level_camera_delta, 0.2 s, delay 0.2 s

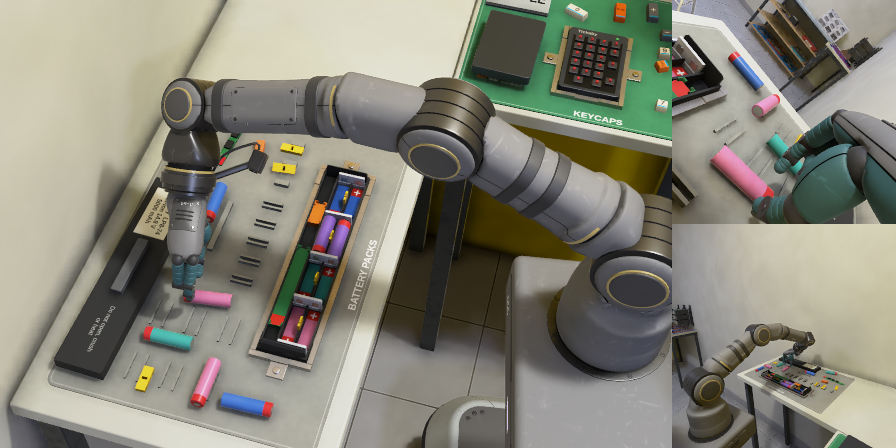R -161 1015 682, -2 99 -16, -15 -16 -98, 15, tips 13 20 105, 13 58 106, 5 36 62. Base. Camera 1049, 1 80 61, 100 -1 0

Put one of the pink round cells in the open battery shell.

R499520497500500499487t500509500i501490500m500500500 B500500500
